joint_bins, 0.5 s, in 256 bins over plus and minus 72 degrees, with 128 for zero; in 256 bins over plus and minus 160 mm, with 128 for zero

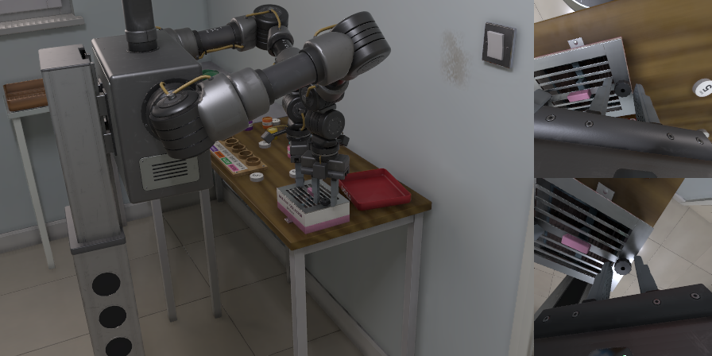R joints 107 0 -128 108 -49 6 -32, 444 -49 857, -1 0 -100, 72 -69 0, 35. L joints 96 12 -111 113 -70 -2 169, 432 91 857, -1 0 -100, 35 94 0, 35. Torso joints 711. Base. Camera -133 -1324 1592, 29 86 -43, 94 -34 -5

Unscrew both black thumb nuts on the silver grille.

124 131 135 128 120 126 180 81 130 127 126 128 130 129 75 80 128 128 128 128
